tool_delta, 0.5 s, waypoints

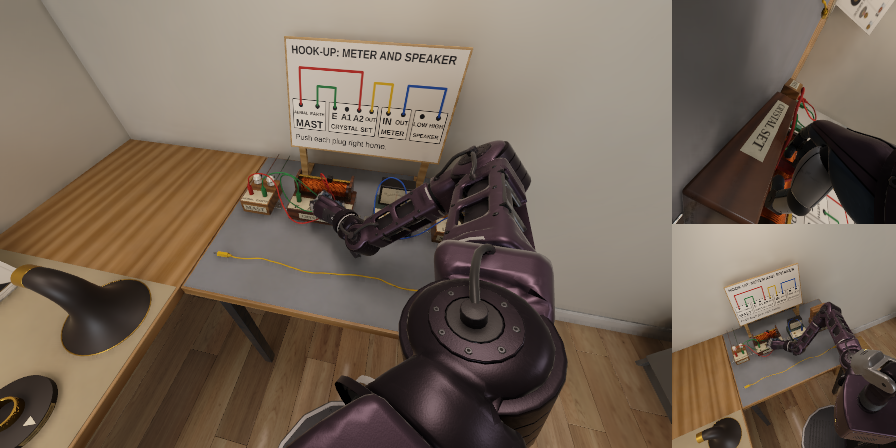R -20 501 527, 11 26 96, -99 -7 13, 14, tips 14 20 91, 14 58 92, 5 36 62, -8 33 55, -18 33 48. Base. Head -46 49. Camera 559, 0 75 66, 100 0 0

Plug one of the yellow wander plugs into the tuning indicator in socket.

R481499443495504499499t500501500i500500500m500501500r500500500l501500502 B500500500
